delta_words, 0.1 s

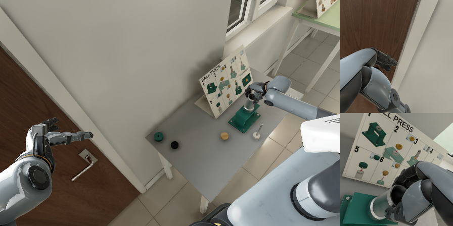R 362 886 685, -1 100 -1, -36 1 93, 40, tips 17 19 123, 26 75 125, 6 76 125, -13 41 58. L -308 421 258, 29 66 69, 94 -5 -35, 96, tips 17 13 122, 29 -106 123, 6 -107 125, -18 -107 121. Camera 1102, -8 82 57, 99 10 0

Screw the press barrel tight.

R right 1 up 1 away 1 cw 26 close 15t504532490i499483496m500482495r500500500 L right 0t500500500i500500500m500500500
